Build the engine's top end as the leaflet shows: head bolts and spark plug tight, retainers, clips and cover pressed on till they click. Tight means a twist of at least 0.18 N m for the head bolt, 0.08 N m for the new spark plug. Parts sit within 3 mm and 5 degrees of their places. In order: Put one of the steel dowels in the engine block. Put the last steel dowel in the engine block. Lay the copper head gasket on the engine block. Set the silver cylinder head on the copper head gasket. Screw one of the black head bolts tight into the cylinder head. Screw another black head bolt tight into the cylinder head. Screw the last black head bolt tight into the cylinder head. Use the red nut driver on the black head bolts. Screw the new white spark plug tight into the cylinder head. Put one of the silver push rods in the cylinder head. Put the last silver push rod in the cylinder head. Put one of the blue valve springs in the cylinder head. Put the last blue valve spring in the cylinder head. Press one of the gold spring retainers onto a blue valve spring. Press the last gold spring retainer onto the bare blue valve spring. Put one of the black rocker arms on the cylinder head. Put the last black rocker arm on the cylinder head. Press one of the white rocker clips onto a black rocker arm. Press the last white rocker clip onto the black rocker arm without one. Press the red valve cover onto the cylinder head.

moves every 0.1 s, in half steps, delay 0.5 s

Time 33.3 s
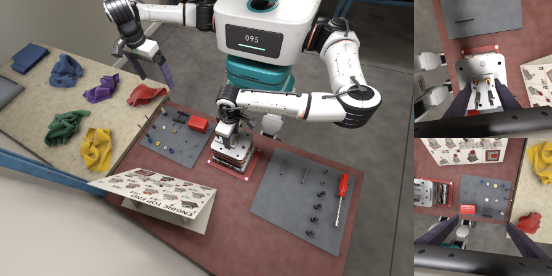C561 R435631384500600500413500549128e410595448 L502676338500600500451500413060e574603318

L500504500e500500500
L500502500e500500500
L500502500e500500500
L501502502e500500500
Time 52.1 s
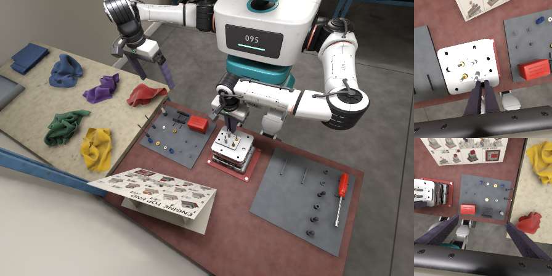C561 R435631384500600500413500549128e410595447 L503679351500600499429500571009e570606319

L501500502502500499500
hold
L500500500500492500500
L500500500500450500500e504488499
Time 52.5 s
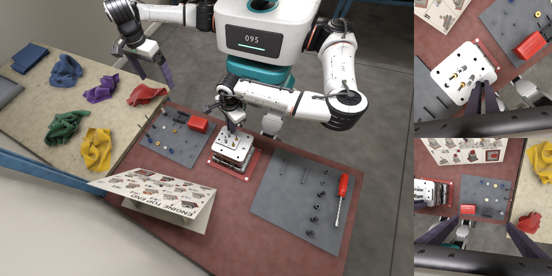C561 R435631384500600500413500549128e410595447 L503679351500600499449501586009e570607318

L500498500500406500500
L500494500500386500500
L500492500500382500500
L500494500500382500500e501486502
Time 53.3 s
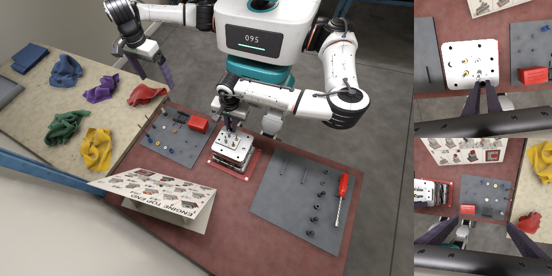C561 R435631384500600500413500549128e410595448 L503678352500600500402500521015e570605319

L500500500500382500500e501486502
L502500499500382500500
L500500500500384500500
L500500500502384499500e495488504
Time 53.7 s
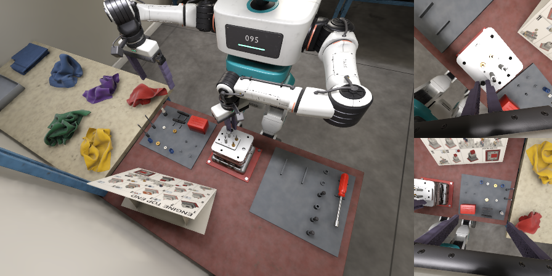C561 R435631384500600500413500549128e410595448 L503677352500600500423500437015e570603319

L500500500502382499500
L500504500500382500500
L500506500500382500500e498488504
L500506500500382500500
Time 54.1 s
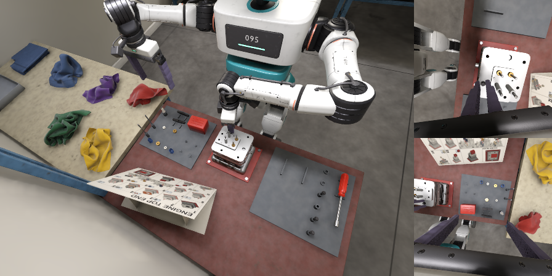C561 R435631384500600500413500549128e410595448 L503677352500600500490500400015e570601319

L500506500500388500500
L500502500500416500500e500488503
L500500500500448500485
L498500501501476502500
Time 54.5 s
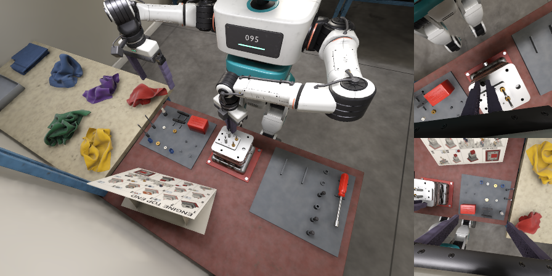C561 R435631384500600500413500549128e410595448 L503678352500600500572500430015e570599320

hold
L500500500500500500500
hold
hold
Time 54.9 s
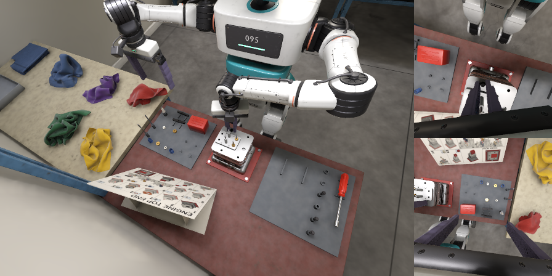C561 R435631384500600500413500549128e410595447 L503679352501600500600499499015e569595321

hold
hold
L500500500500550500500
L500500500500600500500
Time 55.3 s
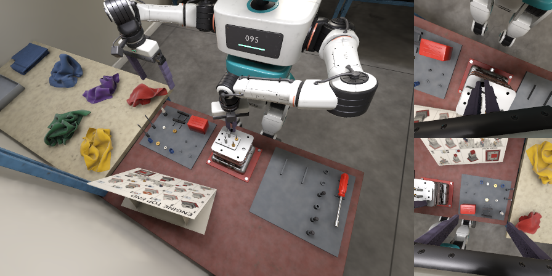C561 R435631384500600500413500549128e410595447 L503679352500600500600500502009e569596321

L500500500500616500500e500510497
L500500500500616500500
L500500500500618500500
L500500500500618500500e500512497
L500500500500618500500
L498500501500618500500
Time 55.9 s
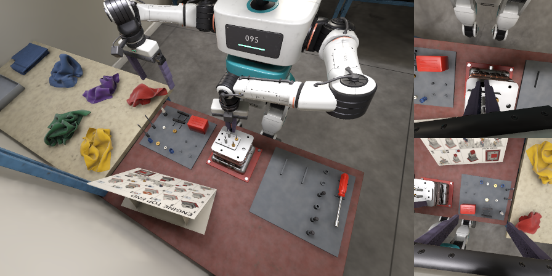C561 R435631384500600500413500549128e410595448 L503679352500600500589500455009e570598320

L498500501500618500500e503508498
L498500501500618500500
L498500501500618500500
L500500503500618500500e503506498
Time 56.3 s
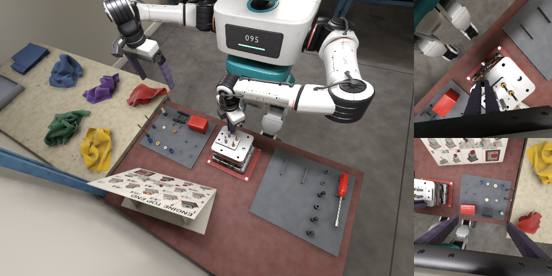C561 R435631384500600500413500549128e410595448 L503679352500600500520500402009e570601319

L500500503501618502500
L500500503500618500500
L500500503500618500500e503506498
L500500503502618499500
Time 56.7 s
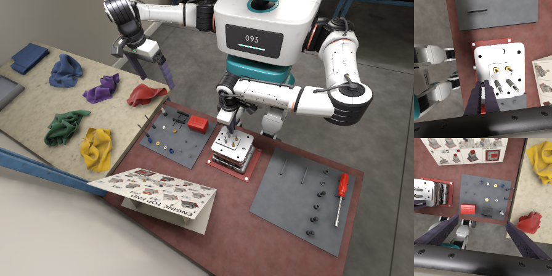C561 R435631384500600500413500549128e410595448 L503679352500600500445500416009e570602319

L500500503502618499500
L501500502500612500500e500504500
L501500502501584502500
L501500502502552499515
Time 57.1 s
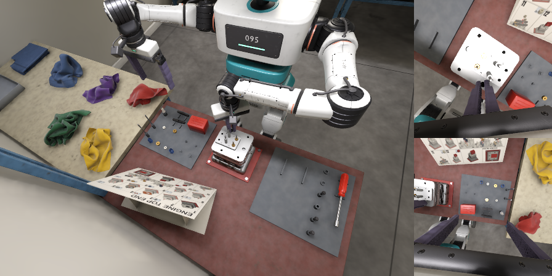C561 R435631384500600500413500549128e410595448 L503679351500600499400500491009e570605319

L501500502502524499506
hold
hold
L500500500500500500500
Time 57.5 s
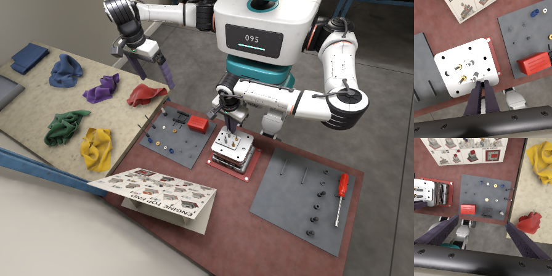C561 R435631384500600500413500549128e410595448 L503679352500600499430500571009e570606319

hold
L500500500500492500500
L500500500500450500500
L500498500500406500500e503488500
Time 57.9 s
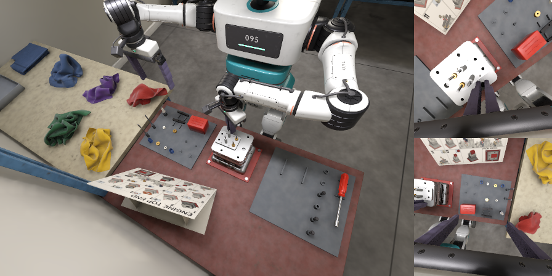C561 R435631384500600500413500549128e410595448 L503679352500600500449500586023e570606318

L500494500500386500500
L500490500500382500500
L500492500500382500500
L500496500500382500500e501486502
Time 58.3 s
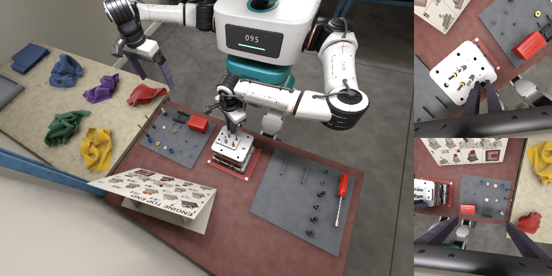C561 R435631384500600500413500549128e410595448 L503679352500600500447500585015e570606318

L500500500500382500500
L500500500500382500500
L500500497499382498500e497488502
L500500497500382500500
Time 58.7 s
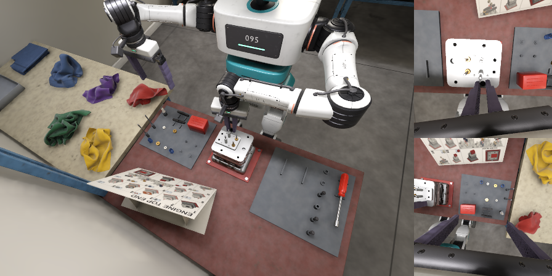C561 R435631384500600500413500549128e410595447 L503678352500600500401500510015e570604319

L500500500500382500500e501486502
L501500502500382500500
L500500500500382500500
L500502500501384502500e498486504
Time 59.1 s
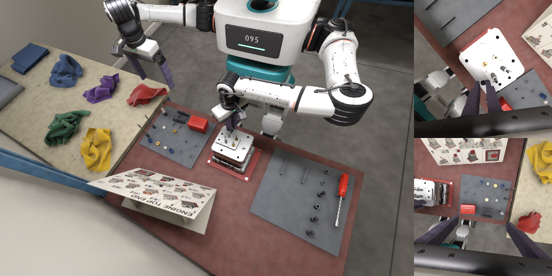C561 R435631384500600500413500549128e410595447 L503677352500600500423500437015e570602319

L500504500500382500500
L500506500502382499500
L500508500501382502500e500488503
L500506500501388502500e496486505
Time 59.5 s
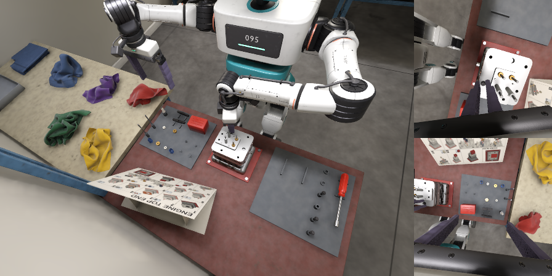C561 R435631384500600500413500549128e410595448 L503677352500600499502499400015e570599320

L500502500500416500500
L500500500500448500485
L500500500500476500500
hold
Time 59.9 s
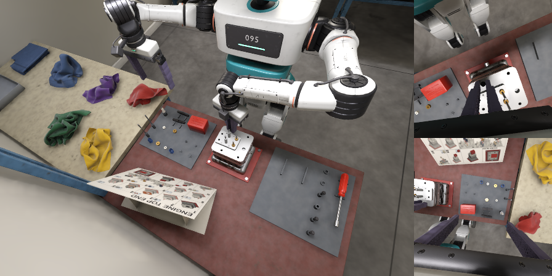C561 R435631384500600500413500549128e410595448 L503679352500600500585500448015e570596320

hold
L500500500500500500500
hold
hold
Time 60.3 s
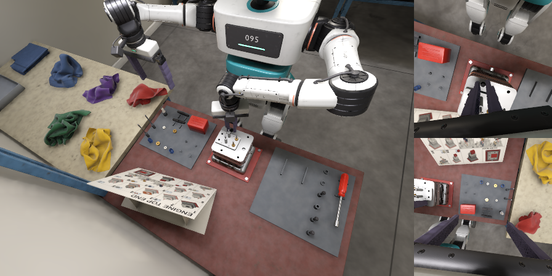C561 R435631384500600500413500549128e410595448 L503679352500600500600500501015e569595321

hold
L500500500500550500500
L500500500500600500500e500512497
L500500500500616500500
L500500500500618500500
L500500500500618500500e499510498
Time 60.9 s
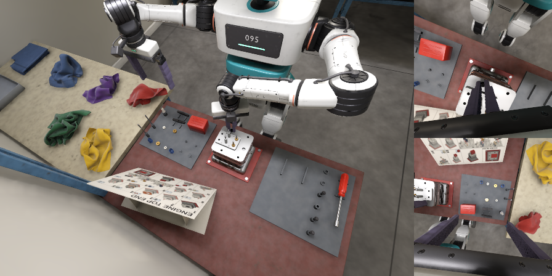C561 R435631384500600500413500549128e410595448 L503679352500600500600500502009e569595321

L500500500500618500500
L500500500500618500500
L500500500500618500500e497510500
L500500500500618500500
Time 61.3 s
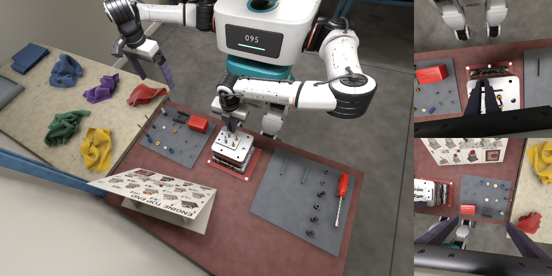C561 R435631384500600500413500549128e410595448 L503679352500600500577500436009e570598320

L498500501500616500500
L498500501500616500500e497508500
L500500503500618500500
L500500503500618500500
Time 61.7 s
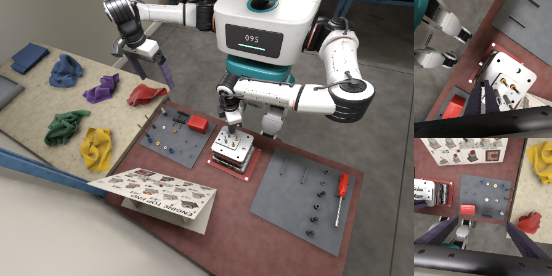C561 R435631384500600500413500549128e410595448 L503679352500600500498500400009e570601319

L501500502500618500500e502508499
L501500502500618500500
L501500502500618500500
L501500502500618500500e502506499
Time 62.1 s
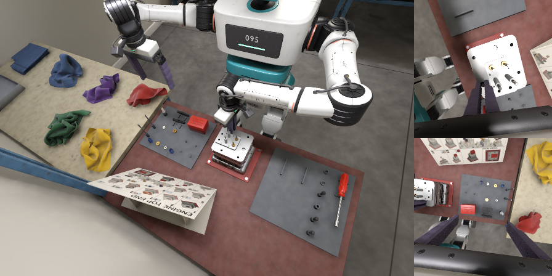C561 R435631384500600500413500549128e410595448 L503679352500600500421500439009e570603319

L501500502500612500500
L501500502502584499500
L501500502502552499514
L501500502500526500506
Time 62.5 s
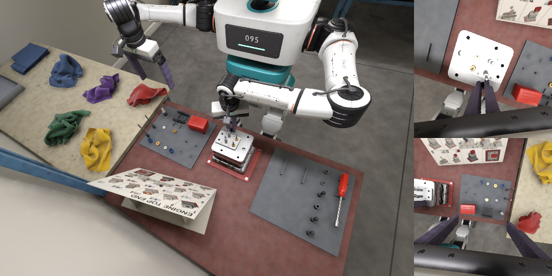C561 R435631384500600500413500549128e410595448 L503679352500600499403500524009e570605319

hold
hold
L500500500500490500500
L499500498500450500500e497488502
